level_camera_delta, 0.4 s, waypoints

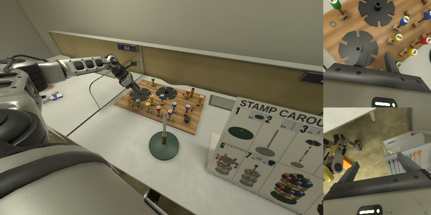R 496 194 -365, 0 100 0, 85 0 -52, 110. L -140 385 542, 50 85 14, 28 -1 -96, 44. Base. Head 31 45. Camera 477, 0 70 71, 100 0 0

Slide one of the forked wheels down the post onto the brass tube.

R500500500 L478522552497474509500 E499500
